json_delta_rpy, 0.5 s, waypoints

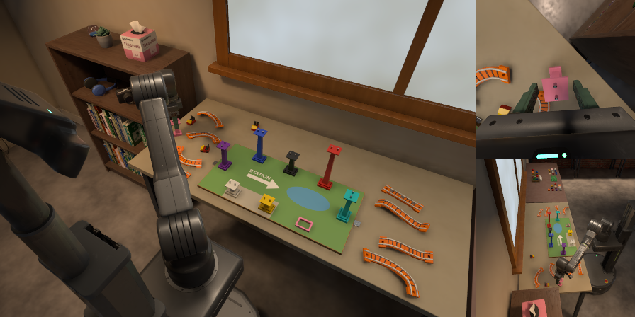R 573 486 876, 0 0 -100, 67 74 0, 62. Base. Camera -216 -359 1706, 61 39 -70, 52 -86 -2

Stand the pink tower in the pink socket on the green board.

{"arm": {"position": {"x": 0.3, "y": 0.2, "z": -3.2}, "rotation": {"roll": 0.3, "pitch": -0.2, "yaw": 0.0}, "grip": 0.00}, "base": {"forward": 0.0, "left": -0.2, "turn_left": 0.0}}
